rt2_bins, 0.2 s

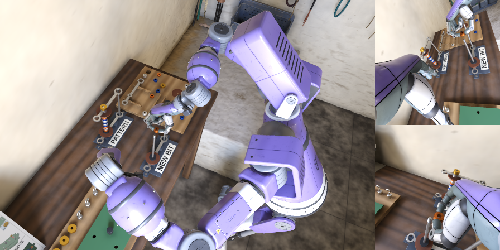R 441 83 202, 1 37 -93, 100 -3 0, 6, tips 18 31 107, 18 61 108, 7 45 65, -10 42 58. L 479 326 266, 0 0 -100, -47 88 0, 96, tips 15 12 123, 21 -106 124, 4 -106 125, -13 -107 122. Base. Camera 214 745 1156, 11 -61 -78, -93 -34 13

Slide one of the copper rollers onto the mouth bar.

0 127 139 126 128 128 128 255 128 126 128 128 128 128 128 128 128 128 128 128 128 128 128 128 128 128 0 128 128 128 128 128 128 128 128 128 128 128 128 128 128 128
